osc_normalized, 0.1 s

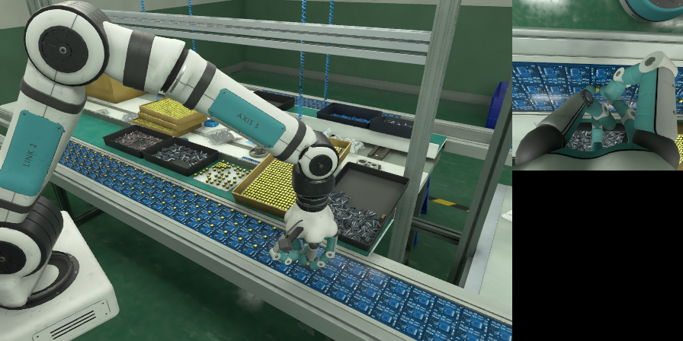R 510 -265 23, 0 1 -100, 60 80 1, 28, tips 0 27 99, 26 -9 109, 7 10 147, -16 21 108, -11 -4 147. Base. Camera 77 -656 565, 54 69 -49, 78 -62 -2

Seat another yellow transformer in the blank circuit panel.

[0.001, 0.000, -0.019, 0.000, 0.000, 0.000, 0.65, 0.000, 0.001, 0.009, 0.000, 0.000, 0.000, 0.000, 0.000, 0.000, 0.000, 0.000, 0.000, 0.000, 0.000, 0.000, 0.000, 0.000, 0.000]
